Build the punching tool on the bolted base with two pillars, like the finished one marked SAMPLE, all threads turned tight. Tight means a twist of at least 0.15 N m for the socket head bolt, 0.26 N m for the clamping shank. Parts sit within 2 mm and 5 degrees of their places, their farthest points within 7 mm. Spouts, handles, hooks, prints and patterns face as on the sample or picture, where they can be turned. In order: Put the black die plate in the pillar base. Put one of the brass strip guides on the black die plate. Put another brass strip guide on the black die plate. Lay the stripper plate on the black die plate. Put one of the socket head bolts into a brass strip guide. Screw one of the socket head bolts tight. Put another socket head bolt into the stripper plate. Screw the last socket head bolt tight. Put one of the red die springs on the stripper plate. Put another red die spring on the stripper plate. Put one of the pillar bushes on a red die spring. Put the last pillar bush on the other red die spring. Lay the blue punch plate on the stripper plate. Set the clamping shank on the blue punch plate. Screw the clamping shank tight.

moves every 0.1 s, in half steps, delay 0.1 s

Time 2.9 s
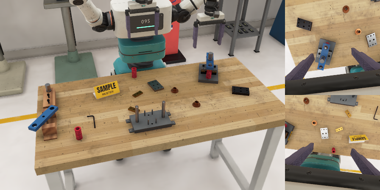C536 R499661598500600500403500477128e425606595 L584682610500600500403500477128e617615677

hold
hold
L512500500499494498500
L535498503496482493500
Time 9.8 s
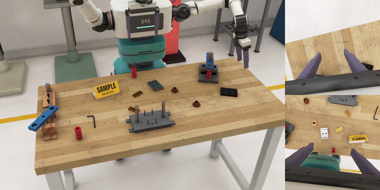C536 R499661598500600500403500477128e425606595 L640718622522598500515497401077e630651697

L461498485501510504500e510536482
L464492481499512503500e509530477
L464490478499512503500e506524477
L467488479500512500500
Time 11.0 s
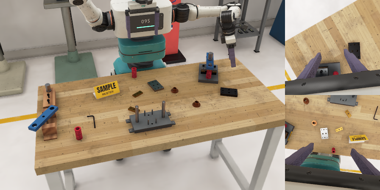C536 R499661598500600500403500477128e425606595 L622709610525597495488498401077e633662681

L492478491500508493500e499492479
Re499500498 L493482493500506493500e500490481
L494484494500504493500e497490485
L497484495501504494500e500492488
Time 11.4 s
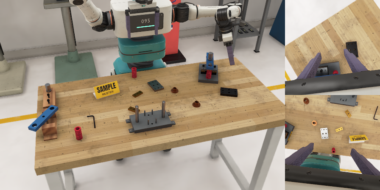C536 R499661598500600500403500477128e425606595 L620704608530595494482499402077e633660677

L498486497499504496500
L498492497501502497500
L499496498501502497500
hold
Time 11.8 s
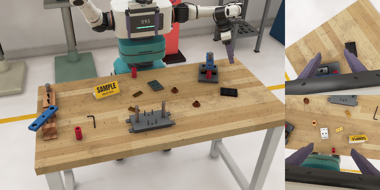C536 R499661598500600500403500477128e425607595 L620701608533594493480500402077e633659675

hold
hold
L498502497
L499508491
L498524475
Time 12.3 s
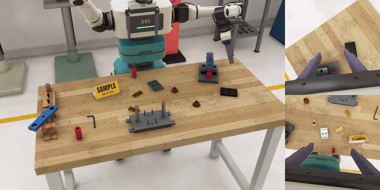C536 R499661598500600500403500477128e425607595 L619701607534594493480500402077e633659674

L497540459
L494558439
L494570428
L492576426
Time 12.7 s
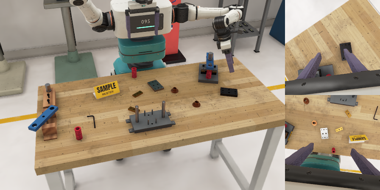C536 R499661598500600500403500477128e425607595 L619711597534594494480501402077e633660667

L493576431498500501500
L494566447
L496554464
L497534481
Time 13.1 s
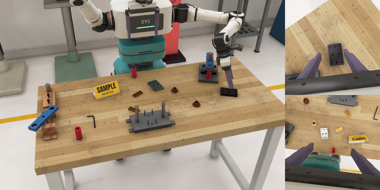C536 R499661598500600500403500477128e425607595 L617727584533594494480501402077e630665655

L500518493e500500500
Le501492502
hold
hold
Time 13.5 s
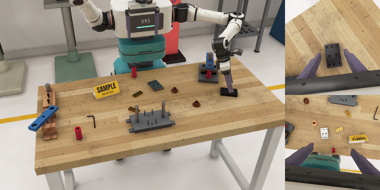C536 R499661598500600500403500477128e425606595 L617730582533594493480500402077e630665653

hold
hold
hold
L498510501
L498522501
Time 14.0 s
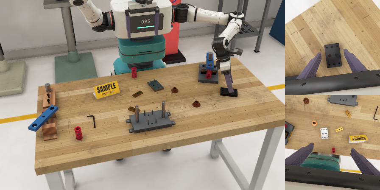C536 R499661598500600500403500477128e425606595 L617730582533594493480500402077e630665653

L500530500
L499532498
L500528500
L500520500
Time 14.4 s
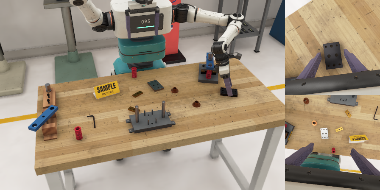C536 R499661598500600500403500477128e425606595 L617736582533594493480500402077e630667653

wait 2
L500500500
hold
L500500500500500500460
L500500500500500500460
L500500500500500500460
hold
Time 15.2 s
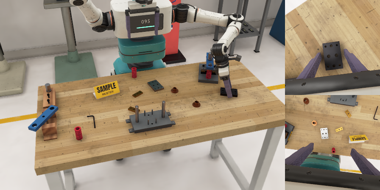C536 R499661598500600500403500477128e425606595 L617739582533594493480500402077e630668653

hold
L500500500500500500460
L500500500500500500490
L500500500500500500490
L500500500500500500490
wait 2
L500496500500500500504
L497490499500502500500
L486472493500504500500
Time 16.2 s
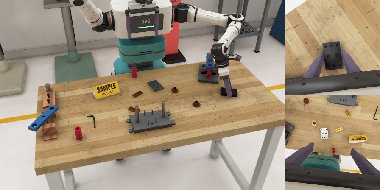C536 R499661598500600500403500477128e425606595 L617739582533594493480500402057e630668653

L470452484500508500500
L447438470501516502500
L429436460502520503500
L418440455501524502500
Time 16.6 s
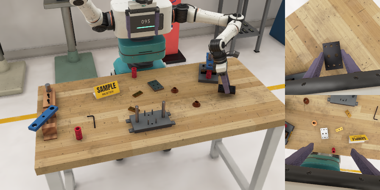C536 R499661598500600500403500477128e425606595 L611730579532594491473500404057e628666649

L413446454501526502500
L408454450501526502500
L404464448501528504500
L403472446499528503500
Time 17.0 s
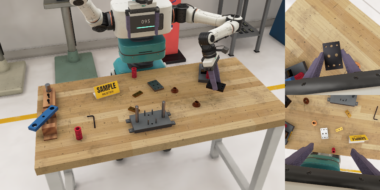C536 R499661598500600500403500477128e425606595 L592719569529595487456501410057e621662634

L401474447499528503500
L401476447498530501500
L401476447498530501500
L400476446498530501500
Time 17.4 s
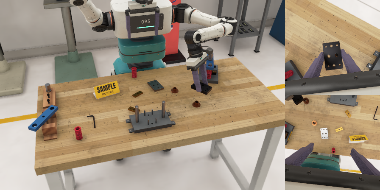C536 R499661598500600500403500477128e425606595 L573714558524596483439501420058e609660620

L398476447498530501500
L400476448498528501500
L401476447497528499500
L400478446496530501500
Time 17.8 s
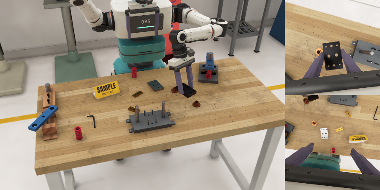C536 R499661598500600500403500477128e425606595 L549709545518596477422500438058e593657608

L401480447496530501500
L400484446494530499500
L401490447494528499500
L405502450496528498500
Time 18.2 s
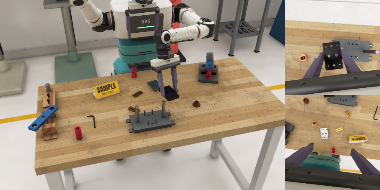C536 R499661598500600500403500477128e425606595 L527705534513595472410500457058e574653601

L417516454496524498500
L440542467494518499500
L465564480496512501500
L486572490
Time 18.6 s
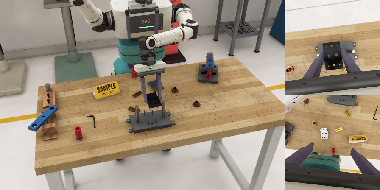C536 R499661598500600500403500477128e425606595 L509709524509594468404501473058e556655598

L498566497
L500542500
L500518500
L501504502
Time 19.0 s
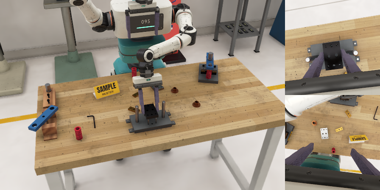C536 R499661597500600500403500477128e425606595 L507723523508594467403500476058e555662598

hold
hold
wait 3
L501496502
hold
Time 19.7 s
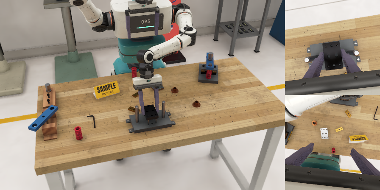C536 R499661598500600500403500477128e425606595 L507724523508594467403500476058e555662598

hold
L500496500
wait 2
L501500502
L501502502
L502506499
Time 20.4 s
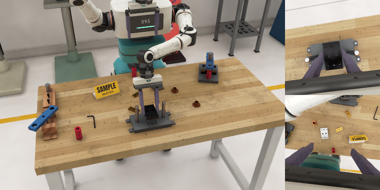C536 R499661598500600500403500477128e425606595 L507724523508594467403500476058e555662598

L500510500
L498514501
L498516501
L501520502500500500500
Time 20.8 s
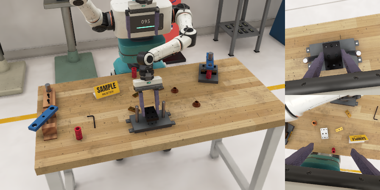C536 R499661598500600500403500477128e425606595 L507727523508594467403500475058e555664598

L501520502
L498520501
L498516501
L500512500
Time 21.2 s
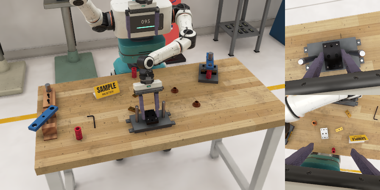C536 R499661597500600500403500477128e425606595 L507732523508594467403500475058e555666598

L501506502
hold
hold
L498500501500500500510
L498498501
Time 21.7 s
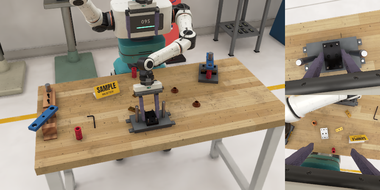C536 R499661598500600500403500477128e425606595 L507733523508594467403500475058e555667598

hold
hold
hold
hold
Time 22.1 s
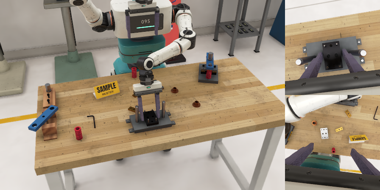C536 R499661598500600500403500477128e425606595 L507733523508594467403500475068e555667598

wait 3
L502498499
L502490499
L500472500
L498450501
R500504500 L500426500
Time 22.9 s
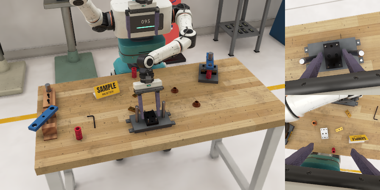C536 R499661598500600500403500477128e425606595 L507729523508594467403500475068e555665598

R499510498500498500495 L503408501
R497528492499494498500 L509402503
R494550487496488498495e482516488 L518408510503500501500
R491574482495484496500e475526480 L539430523507500500500
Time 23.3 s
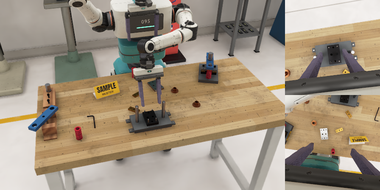C536 R498665597501600499404501473123e424608594 L509709524508594467403500475068e556656598

R489592476494480494495e471538474 L559454536510500501500
R489604472491478494500e471546471 L579474544512500504500
R489606472491476494495e474548471 L592486550515500505500
R488606474492476495500e478548474 L598492555514498503500e594510523
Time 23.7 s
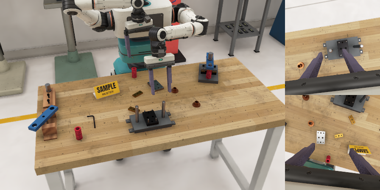C536 R496683592504600495408502461118e418615589 L520700530507596472403500476068e569650600

R488606474492476495495e482548476 L598496558514500503500
R487606473491478497500 L598498558517500504500
R487606473490478495495 L599496557517500504500
R488604474491478497500 L599494557517500504500e577496545
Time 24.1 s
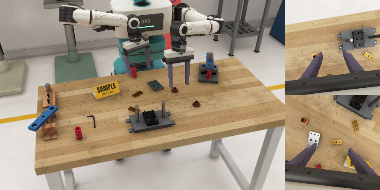C536 R493709586509599490418502443103e414626583 L544698544504599483403500476068e589652606

R490598478491480497495 L599494557517500504500e569484548
R495580484493486497500 L596494556516500502500e562476551
R496560491494492499495 L589496552516500502500e554482550
R497536495 L572494541511500502500e541488540
